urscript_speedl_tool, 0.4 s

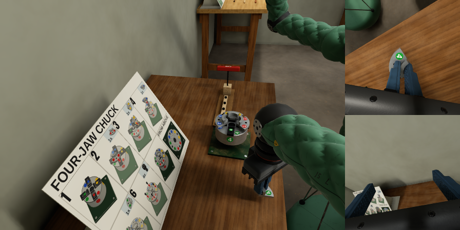R 175 108 996, -94 29 -15, -3 37 93, 110. L 186 540 375, 0 100 0, -85 0 -53, 9. Camera 1416, -5 61 79, 100 8 0

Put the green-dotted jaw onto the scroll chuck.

speedl(in_tool([0.000, 0.000, -0.001, 0.00, 0.00, 0.00]), a=5) # right
rq_move(0) # right
speedl(in_tool([-0.057, -0.017, -0.155, 0.01, 0.01, 1.56]), a=5) # left
rq_move(254) # left
